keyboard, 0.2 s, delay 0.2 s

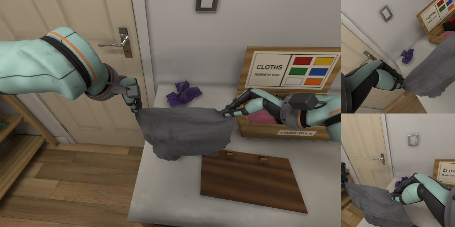R 131 276 260, -76 65 6, 7 -1 100, 0, tips 13 36 105, 18 41 105, 4 36 105. L -88 279 280, 16 99 -2, -10 -1 -100, 0, tips 12 -37 104, 19 -42 106, 2 -38 105. Base. Head 5 38. Camera 564, -1 73 68, 100 1 0

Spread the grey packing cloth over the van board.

-
